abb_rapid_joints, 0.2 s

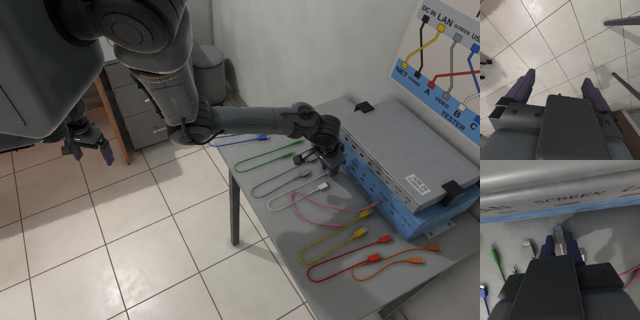R joints 19 -7 69 79 26 -58 -46, 334 -601 802, 21 -25 -95, -77 -64 0, 25. L joints -23 13 -37 110 37 -82 2, 220 120 820, 0 0 -100, 0 -100 0, 94. Torso joints 576. Base. Camera -342 -443 1604, 63 12 -77, 19 -98 1
T_ROB_R: MoveAbsJ [18.8,-7.0,68.7,78.8,26.3,-58.1,-45.6], vmax, fine, tool0;
T_ROB_R: g_MoveTo 25.5;
T_ROB_L: MoveAbsJ [-23.4,12.6,-37.4,109.6,36.8,-82.1,2.4], vmax, fine, tool0;
T_ROB_L: g_MoveTo 94.0;
Set_torso [576.5];
Set_base [0.0,0.0,0.0];

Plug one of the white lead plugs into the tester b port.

T_ROB_R: MoveAbsJ [18.9,-7.0,69.2,77.9,25.4,-57.1,-45.2], vmax, fine, tool0;
